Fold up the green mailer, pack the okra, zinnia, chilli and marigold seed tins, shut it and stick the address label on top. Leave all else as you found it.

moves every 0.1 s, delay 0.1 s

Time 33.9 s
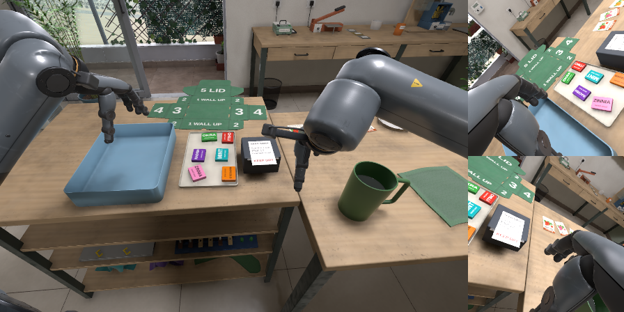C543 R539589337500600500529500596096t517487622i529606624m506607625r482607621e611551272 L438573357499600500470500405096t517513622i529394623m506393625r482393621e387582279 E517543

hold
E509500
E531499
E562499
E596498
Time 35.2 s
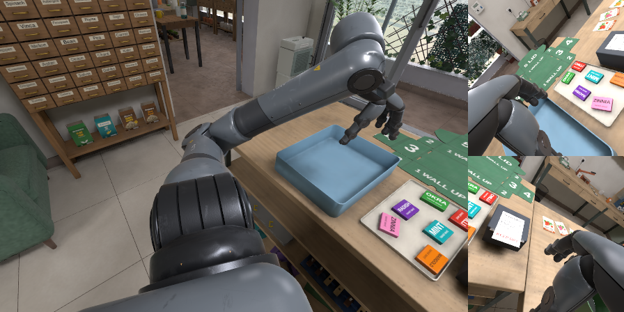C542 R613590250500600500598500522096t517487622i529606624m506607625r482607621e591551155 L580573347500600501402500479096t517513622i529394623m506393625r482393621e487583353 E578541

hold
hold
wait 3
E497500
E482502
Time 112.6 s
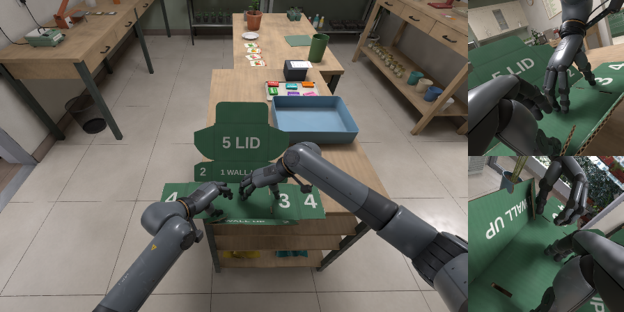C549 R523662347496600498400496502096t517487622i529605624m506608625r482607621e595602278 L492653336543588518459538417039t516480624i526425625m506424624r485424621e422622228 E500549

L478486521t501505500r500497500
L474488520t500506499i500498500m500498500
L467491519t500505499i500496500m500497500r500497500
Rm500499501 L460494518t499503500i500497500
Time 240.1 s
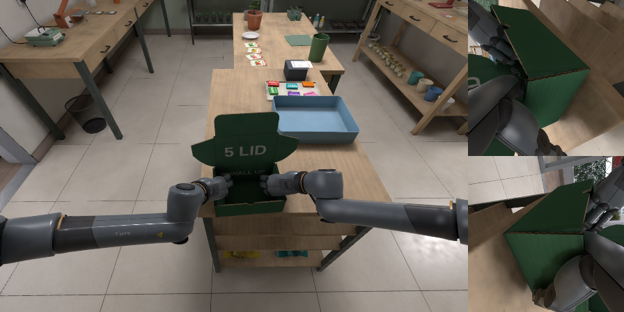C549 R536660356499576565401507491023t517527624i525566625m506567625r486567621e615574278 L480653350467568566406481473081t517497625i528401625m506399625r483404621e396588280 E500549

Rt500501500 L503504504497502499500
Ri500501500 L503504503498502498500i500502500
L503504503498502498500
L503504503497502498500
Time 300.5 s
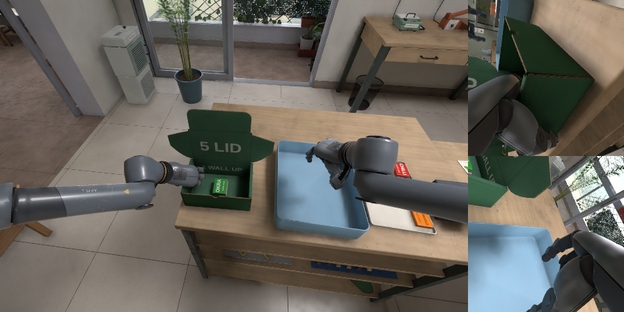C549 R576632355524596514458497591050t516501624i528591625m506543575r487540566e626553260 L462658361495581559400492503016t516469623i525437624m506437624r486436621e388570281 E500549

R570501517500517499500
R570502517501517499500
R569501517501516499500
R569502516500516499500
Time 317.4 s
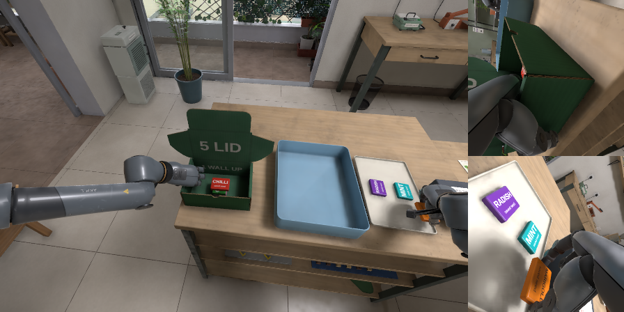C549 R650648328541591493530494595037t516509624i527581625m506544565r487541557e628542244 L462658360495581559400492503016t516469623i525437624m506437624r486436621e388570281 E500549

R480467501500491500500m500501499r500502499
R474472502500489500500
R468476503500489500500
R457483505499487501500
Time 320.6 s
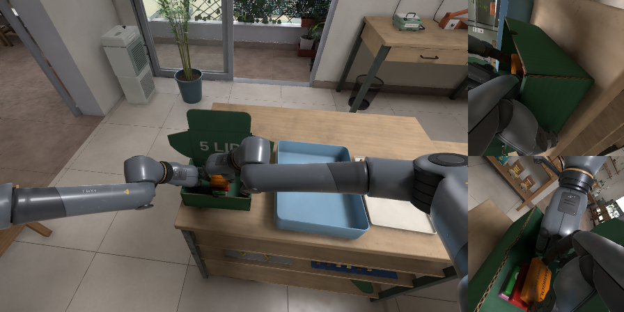C549 R489649355502597526403497522038t516509624i527581625m506545564r486543556e588576301 L462658360495581559400492503016t516469623i525437624m506437624r486436621e388570281 E500549

hold
hold
R500500500
Re499494503
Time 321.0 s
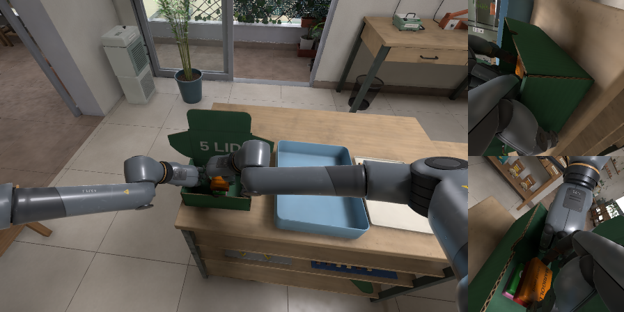C549 R489651355502597526403496523038t517509624i527581625m506545564r486543556e588578300 L462658360495581559400492503016t516469623i525437624m506437624r486436621e388570281 E500549

Re497480509
Re494468514
R500500500e490464516
Re488467514
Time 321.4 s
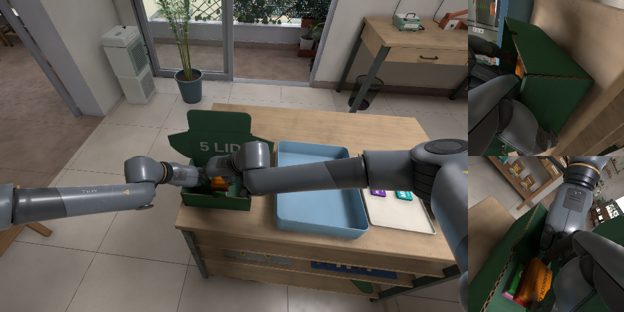C549 R489651355502597526403496523038t517509624i527581625m506545564r486543556e587571304 L462658360495581559400492503016t516469623i525437624m506437624r486436621e388570281 E500549

Re488470511
Re487473509
Re488477507
Re488482506
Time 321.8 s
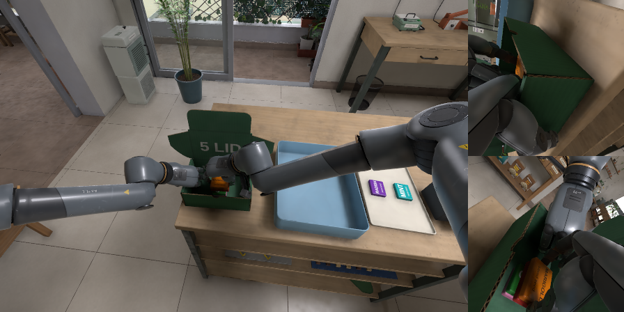C549 R489651355502596526403496523038t517509624i527581625m506545564r486543556e580556309 L462658360495581559400492503016t516469623i525437624m506437624r486436621e388570281 E500549

Rt502516499e489486505
Re488486505
hold
Re493492502
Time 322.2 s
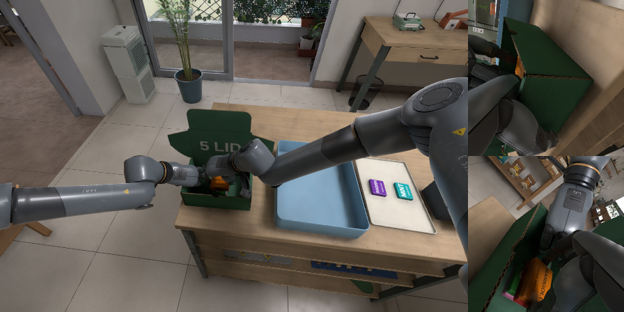C549 R489650355502597526403496523038t517509624i527581625m506545564r486543556e576550311 L462658360495581559400492503016t516469623i525437624m506437624r486436621e388570281 E500549

hold
Re492493502 Le500500500
R501501499499500500500
R501500500
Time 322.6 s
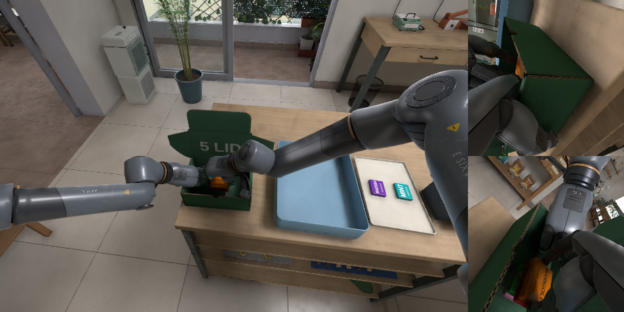C549 R489651355502596526403496523038t516509624i527581625m506545564r486543556e574548312 L462658360495581559400492503016t516469623i525437624m506437624r486436621e388570281 E500549

hold
hold
R500500500500500500500t501511500i499489499 L500501500t500498500i500502500m500503500r500504500
Rt501503500i500497500 L500503500t500497500i500504500m500504500r501506500
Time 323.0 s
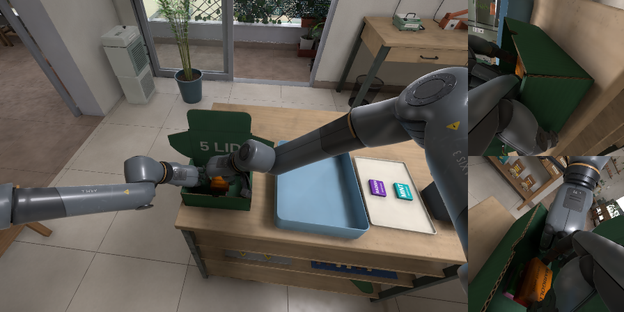C549 R489651355502597526403496523038t516509624i527581625m506545564r486543556e573547312 L462658360495581559400492503016t516469623i525437624m506437624r486437621e388570281 E500549

R499498499t500499500i500501500 L500504500m500504500
R499494499t500499500i500501500 L500504500t500497500i500504500m500504500r501506500
R500482499t500498500i500502500 L500505500i500504500m500504500r500501500
R501471500499500500500t500498500i500502500 L500505500t500502500i500504500m500502500
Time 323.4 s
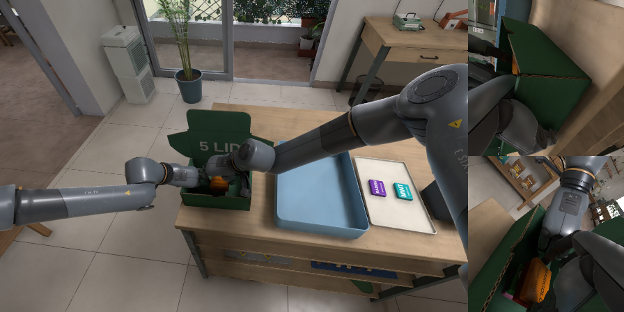C549 R489647354502597526403497522041t516506624i527583625m506545564r486543556e573544312 L462660360496581559400493503008t516467623i525442624m506442624r487443622e389571281 E500549

R503466500t501495500i501507500m500499502r500499502 L499505499i500504500m500499500r500499499
R507469498499500500500t501497500i501506500m500500506r500499505 L499506500500500500500t501495499i500502499m500501499r500502499
R522478493t500499500i500504500m500500506r500499505 L498507500t502481495i499508497m500505498r500503499
R538487487m500500506r500499505 Lt504470488i499513494m500509497r500504499
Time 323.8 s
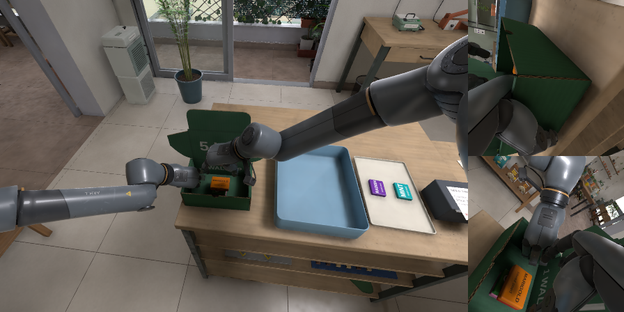C549 R492635354502597525403496523047t517503624i527589625m506544567r487542559e575534310 L463660361497580559400494503008t516468623i524444624m506442624r487443621e389572281 E500549

R548492483500500500500m500500505r500499505 Lt504468486i499516493m500509497r500504499
R551494482m500499505r500499504 Li499517493m500509496r500504498
R549495483500500499500r500499504 Lr500504498
R544496486500501501500t500501500i500498500 Lt505469486i499516493
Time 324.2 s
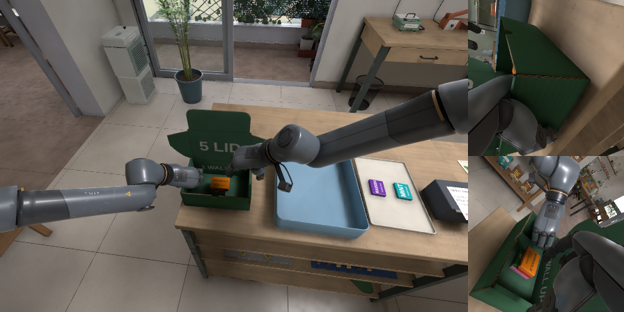C549 R512631346502597525403496523046t516504624i527589625m506544574r487541565e592530301 L462660361496580559400493503004t516465623i524445624m506444624r487444620e388572281 E500549

R536498493496506509500t501502500i500497500
R529501500492512517500t501500500i500499500
R526503505490515520500t500501500i500498500
R524503506490515521500t500499500i500501500
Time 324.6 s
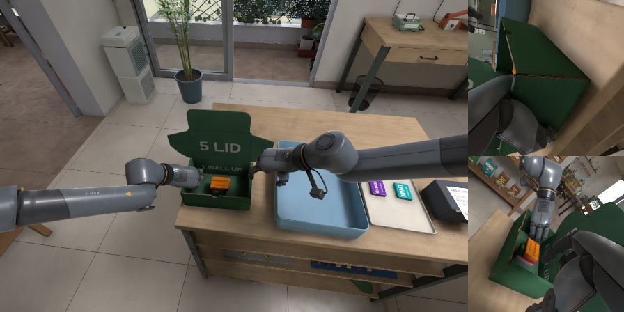C549 R526631343489598519408483535044t517505624i527587625m506543575r487540567e612539286 L462660361496581559400493503003t516465623i524445624m506444624r487444620e389572281 E500549

R523503507490516522500t500503500i500497500e523543463
R523504507490516523500i500496500e517538464
R522505507490516523500e512537466
R523506506490517523500t500503500i500496500e509535466
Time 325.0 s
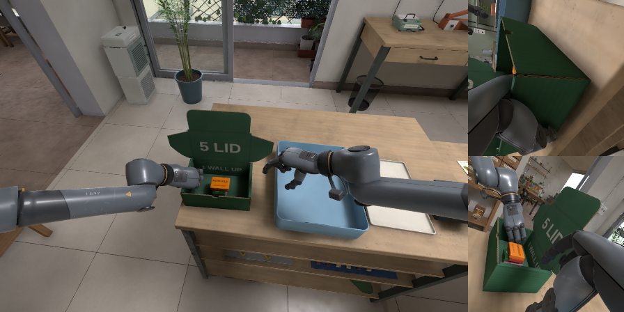C549 R535632345462592510427463557041t517507624i527584625m506543575r487540567e622556270 L462660361496580559400493503003t516465623i524445624m506444624r487444620e389572281 E500549

R523505506490518523500e505533469
R523506506490517523500
R516504505493512517500t500502500
Rt500502500
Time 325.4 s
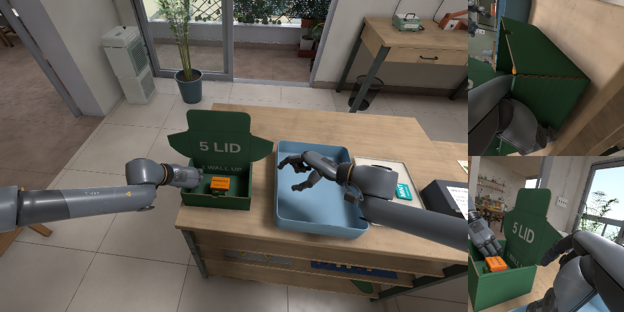C549 R544633347436576510457454578037t517509624i527581625m506543575r487540567e625569257 L462660361496580559400493503003t516465623i524445624m506444624r487444620e389572281 E500549

R500501502t500502500
Rt500502500i500495500
Rt500499500i500499500
Rt499500500i500501500
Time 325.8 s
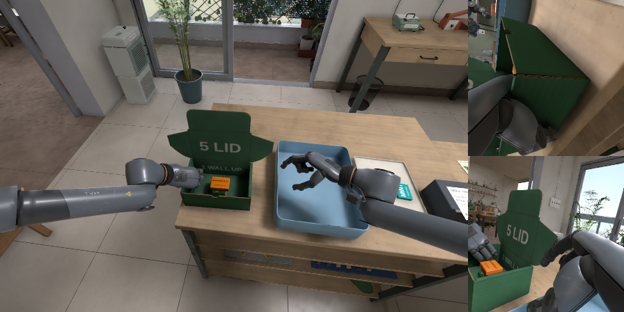C549 R544633347434574511461453579034t517511624i526579625m506543575r487540567e625571255 L462660361496581559400493503003t516465623i524445624m506444624r487444620e389572281 E500549

R499501501t499501500
R498501501
Rt500501500
hold
hold
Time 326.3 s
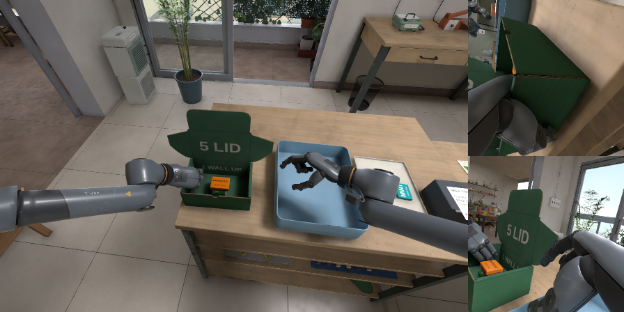C549 R544633347434574511460453579034t517511624i527581625m506543575r487540567e625572255 L462660361496581559400493503003t516465623i524445624m506444624r487444620e389572281 E500549

hold
Rt500496501i500505501m500501507r500499502
Rt500488501i501511501m500508527r500500518 Lt506469485i499515493r500503499
Rt500481499i502519499m500534545r500515543
Rt501480498i502519498m500556542r497546552
Ri501512498m500551523r495560536
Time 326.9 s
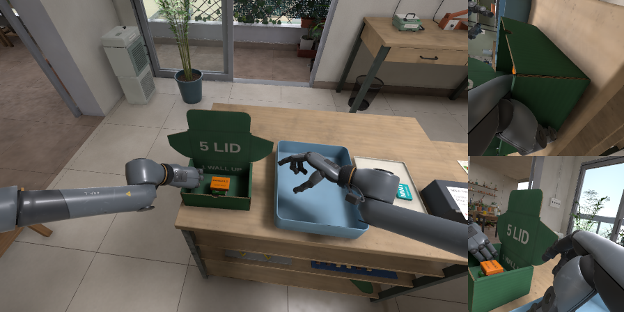C549 R544633347434574511460453579064t516498624i528596626m506560612r487544597e625572255 L462660361496581559400493503003t516465623i524445624m506444624r487444620e389572281 E500549

Ri501507498m500534505r496548513
Rt500497499m500515499r498524500
Rr499512498
Rm500503500r499508499
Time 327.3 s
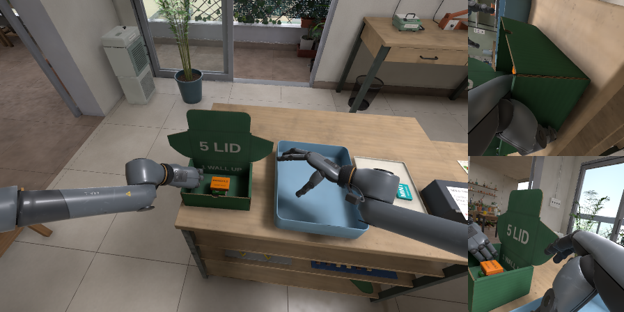C549 R544633347434574511460453579096t517487622i529606623m506606625r483601622e625572255 L462660361496580559400493503003t516465623i524445624m506444624r487444620e389572281 E500549

hold
R500500504498501501500t500505502i499495502m500495500r500497500
R499499524492507505500 L499507500
R497497547484513510500t500509502i499493502m500499500r500499500 L500509500
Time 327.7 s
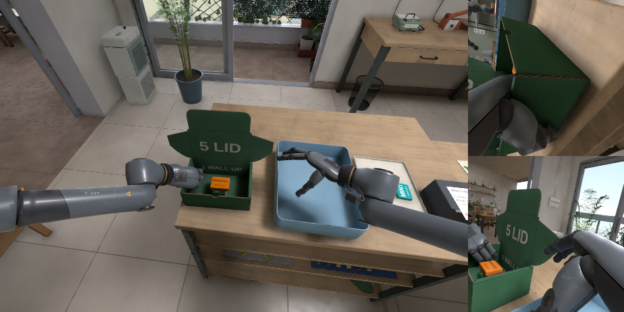C549 R544633351432573510465456583096t517490623i529603624m506603625r482603621e624572258 L462660361496580559400493503003t516465623i524445624m506444624r487444620e389572282 E500549

R496497558480517513500t500508501i499494500m500496500r500496500 L500511500
R497497560479518514500t499507500i499494500m500493500r501493500 L500512500
R496498556479518513500i499491499m500488500r501489500 L499513500
R494499552480517512500t500503500i500496500m500495500r500496500 L499513500
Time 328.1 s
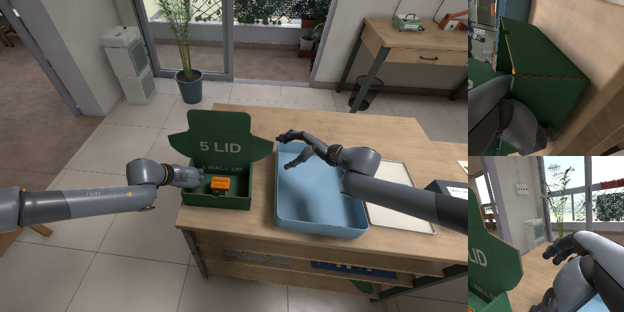C549 R542631375421561508495480598080t517499624i528594625m506596625r483596621e617574275 L463660362497580560400493503003t516465623i524446624m506445624r487444620e389573282 E500549

R487502538484512510500t500504500i500497500m500495500r500496500
R480504522490506507500t500506500i500499500m500499500
R476505511494503505500t500501500i500500499r500499500
R477506505495502505500t500501500i500499500r500499500
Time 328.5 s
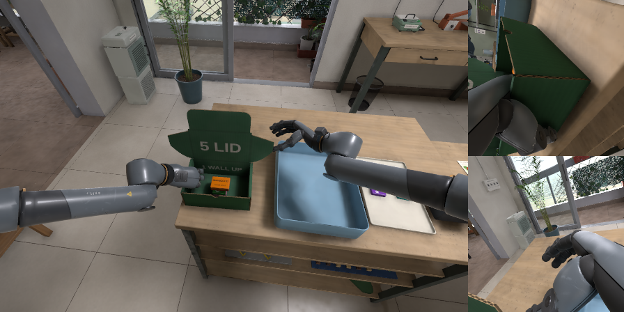C549 R536631385415553508507496600072t517503624i528591625m506592625r483592621e612574283 L463660362497580560400494503003t516465623i524446623m506445624r487444620e389573282 E500549

R483505498t500499500i500501500
R491503491498501501500t500499500r500500499
R494502481t500498500i500502500m500501500r500501500
R494501474500500500500
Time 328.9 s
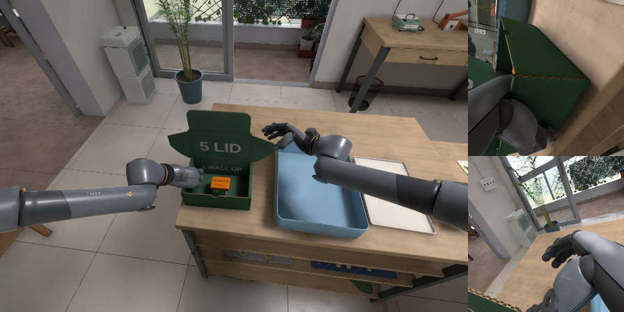C549 R529632381414550507509500600073t517502624i528592625m506592625r483592621e611580280 L463660362497580560400493503003t516465623i524446623m506445624r487445620e389573282 E500549

R490501473500496502500t500498500i500501500
R485500478500493504500t501496500
R488500488500494503500
R493501496t502494499
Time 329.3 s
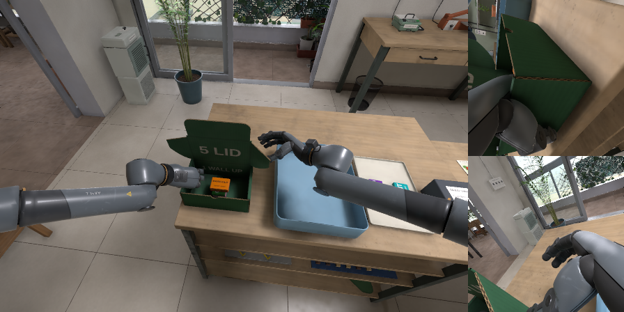C549 R525631371412547502502500600073t516504624i528593625m506593625r483593621e613581276 L463660361498580560400494504003t516465623i524446623m506445624r487444620e389572282 E500549

Rt502494499
Rt502494499
Rt502494499
hold
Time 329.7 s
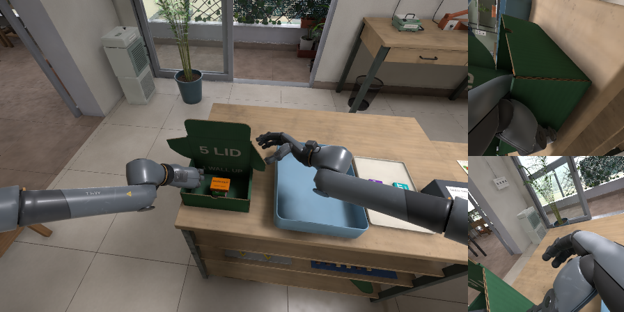C549 R524631370412547501501500600075t517501624i528593625m506593625r483593621e613581276 L463660361498580560400494504003t516465623i524446623m506445624r487444620e389572282 E500549

Rt501495499
R497502499502500500500
R491502491508499500500t501495500
R486502485512498501500
